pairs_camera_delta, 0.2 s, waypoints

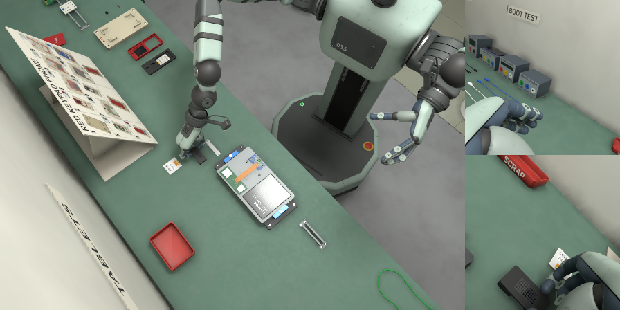R -114 -9 1168, 16 46 87, -75 63 -20, 12, tips 15 22 91, 14 56 92, 5 38 53, -9 36 47. L 316 -37 827, -86 26 44, -14 -95 29, 81, tips 13 10 103, 18 -89 104, 3 -89 105, -11 -90 102. Base. Camera 1911, -2 -39 -92

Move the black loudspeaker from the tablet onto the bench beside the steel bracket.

R: position x=+1 y=+1 z=+4 rotation rx=+0.2 ry=-0.1 rz=+0.0 grip=-12 thumb thumb_x=+0 thumb_y=+6 thumb_z=-3 index index_x=+1 index_y=-6 index_z=-2 middle middle_x=+0 middle_y=+0 middle_z=+0 ring ring_x=+0 ring_y=+0 ring_z=+0 | L: position x=+0 y=+0 z=+0 | base forward=+0 left=+0 turn_left=+0.0
